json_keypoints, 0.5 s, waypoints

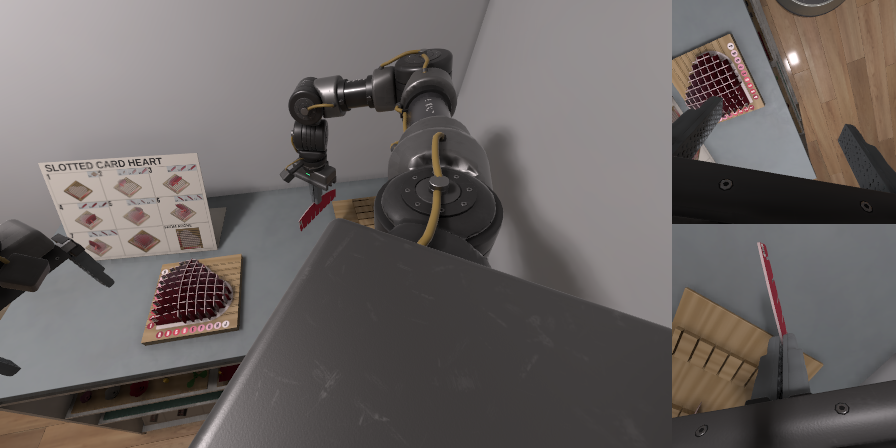R 379 -585 165, 0 -1 -100, 98 -17 0, 1. L 454 -56 394, 0 0 -100, 0 100 0, 110. Base. Head -66 49. Camera 83 -72 731, 27 -60 -75, -91 -41 0
{"right": {"points": [379.0, -584.6, 285.1, 368.2, -583.5, 165.1, 389.4, -587.3, 165.1]}, "left": {"points": [454.1, -56.5, 513.8, 454.0, 8.7, 393.9, 454.0, -121.3, 393.7]}, "base": [0.0, 0.0, 0.000], "head": [-1.144, 0.855]}

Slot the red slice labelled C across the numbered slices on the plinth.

{"right": {"points": [487.0, -416.5, 284.0, 476.9, -418.9, 164.0, 496.3, -414.0, 163.9]}, "left": {"points": [454.1, -56.1, 513.8, 454.0, 9.0, 393.8, 454.0, -121.0, 393.7]}, "base": [0.1, 0.0, 0.000]}
